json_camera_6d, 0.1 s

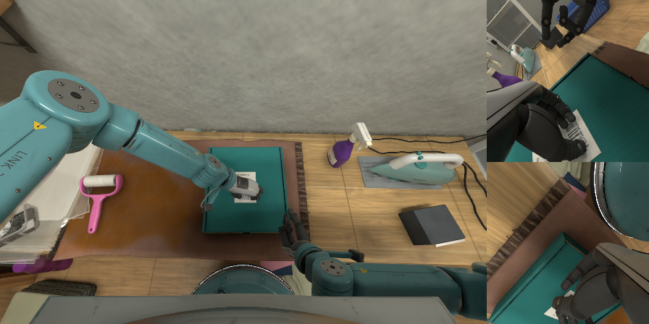R 131 157 553, -7 -71 70, -27 69 67, 5, tips 15 33 124, 15 61 125, 6 44 74. L 9 118 655, -1 42 91, -100 0 -1, 30, tips 15 -25 125, 21 -69 125, 4 -69 125. Base. Head 0 65. Camera 726, 0 -42 -91
{"right": {"position": [0.131, 0.157, 0.553], "rotation": [0.961, 0.140, 0.238, -0.267, 0.694, 0.669], "gripper": 0.005, "thumb": [0.015, 0.033, 0.124], "index": [0.015, 0.061, 0.125], "middle": [0.006, 0.044, 0.074]}, "left": {"position": [0.009, 0.118, 0.655], "rotation": [0.005, 0.906, -0.423, -1.000, 0.002, -0.008], "gripper": 0.030, "thumb": [0.015, -0.025, 0.125], "index": [0.021, -0.069, 0.125], "middle": [0.004, -0.069, 0.125]}, "base": [0.000, 0.000, 0.000], "head": [0.002, 1.136]}

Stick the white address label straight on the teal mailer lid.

{"right": {"position": [0.131, 0.157, 0.553], "rotation": [0.961, 0.140, 0.239, -0.267, 0.694, 0.669], "gripper": 0.005, "thumb": [0.015, 0.032, 0.124], "index": [0.014, 0.062, 0.125], "middle": [0.006, 0.044, 0.073]}, "left": {"position": [0.009, 0.107, 0.663], "rotation": [0.006, 0.907, -0.421, -1.000, -0.004, -0.023], "gripper": 0.030, "thumb": [0.015, -0.024, 0.124], "index": [0.021, -0.069, 0.125], "middle": [0.004, -0.070, 0.125]}, "base": [0.000, 0.000, 0.000], "head": [0.005, 1.136]}
